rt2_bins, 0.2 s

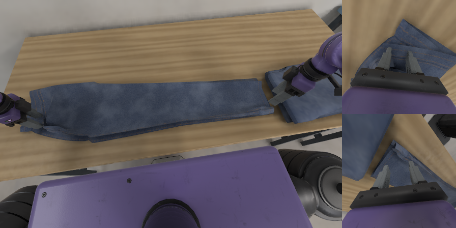R 324 -440 895, 0 15 -99, -74 66 10, 52. L 390 487 828, -1 0 -100, 95 30 -1, 41. Base. Head -9 66. Camera 109 -9 1347, 40 -6 -91, -15 -99 0

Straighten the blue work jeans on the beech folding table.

0 134 125 126 126 131 105 123 128 128 124 128 128 128 147 128 128 128 128 128
